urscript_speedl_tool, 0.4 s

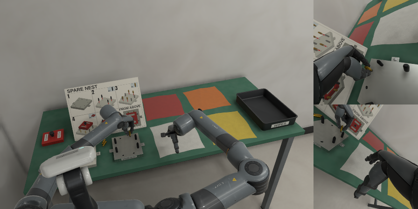R 38 858 887, 0 100 0, -19 0 98, 96, tips 17 -13 122, 29 106 123, 6 107 125, -18 107 121. L -205 906 1034, 0 100 0, -52 0 -86, 0, tips 16 -34 123, 24 -56 125, 6 -45 63, -14 -42 57. Base. Camera 1778, -3 58 82, 100 6 0

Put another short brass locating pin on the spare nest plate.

speedl(in_tool([0.000, 0.000, 0.000, 0.00, 0.00, 0.00]), a=5) # right
rq_move(0) # right
set_thumb([0.000, 0.000, 0.000]) # right
set_index([0.000, 0.000, 0.000]) # right
set_middle([0.000, 0.000, 0.000]) # right
set_ring([0.000, 0.000, 0.000]) # right
speedl(in_tool([0.000, -0.002, 0.015, 0.00, 0.00, 0.00]), a=5) # left
rq_move(255) # left
set_thumb([0.000, 0.000, 0.000]) # left
set_index([0.000, 0.000, 0.000]) # left
set_middle([0.000, 0.000, 0.000]) # left
set_ring([0.000, -0.002, 0.000]) # left
set_base([0.000, 0.000, 0.000])
